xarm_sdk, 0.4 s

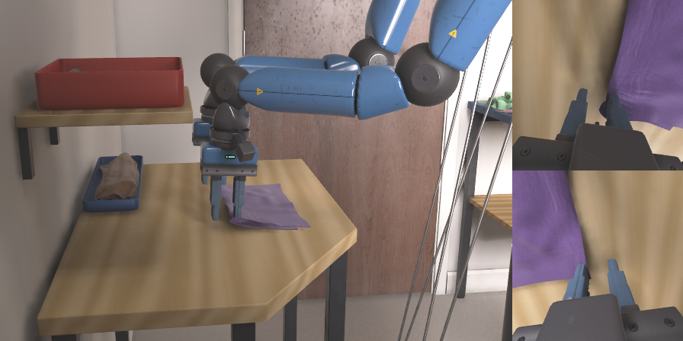R 532 -209 27, 7 0 -100, 100 3 7, 28. L 526 18 27, 6 1 -100, -100 -2 -6, 28. Base. Camera 614 1100 402, -13 -96 -27, -99 13 0
right.set_servo_cartesian([532.5, -208.6, 26.8, 176.3, -0.1, 91.6])
right.set_gripper_position(254)
left.set_servo_cartesian([526.0, 17.8, 26.8, -176.6, 0.3, -88.7])
left.set_gripper_position(255)
base.move(0.0, 0.0, 0.0)

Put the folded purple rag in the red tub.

right.set_servo_cartesian([534.5, -208.9, 27.4, 175.8, 0.0, 91.6])
right.set_gripper_position(281)
left.set_servo_cartesian([527.3, 17.4, 27.6, -175.8, 0.0, -88.7])
base.move(0.0, 0.2, 0.0)
